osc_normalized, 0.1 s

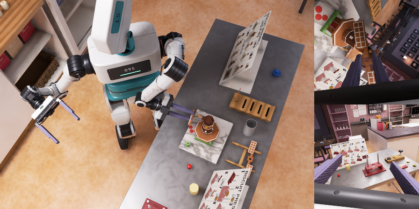R 350 -340 396, 82 56 -16, 51 -82 -26, 128. L 360 236 243, 37 83 -42, -45 56 70, 26. Base. Camera 1041 12 1725, -47 5 -88, 23 97 -7

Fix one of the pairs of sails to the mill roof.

[0.000, 0.000, 0.000, 0.000, 0.000, 0.000, -1.00, -0.043, 0.038, -0.019, 0.000, 0.000, 0.000, 0.62, 0.000, 0.000, 0.000]
